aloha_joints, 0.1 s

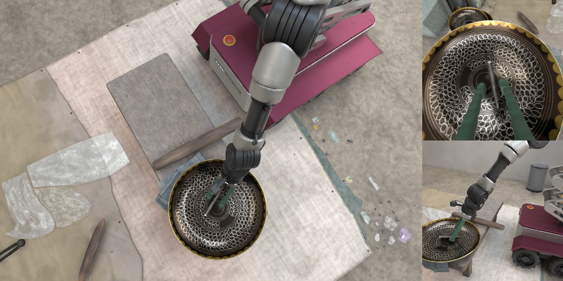R joints -31 114 8 29 136 -13 44, 616 374 30, 43 18 -89, 40 -92 1, 32. Torso joints 21. Camera 660 408 1023, -14 -21 -97, -83 56 0
[-0.549, 1.985, 0.139, 0.514, 2.373, -0.219, 0.771, 0.34, 0.021]

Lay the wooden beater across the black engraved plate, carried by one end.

[-0.568, 1.931, 0.066, 0.610, 2.370, -0.171, 0.855, 0.37, 0.021]
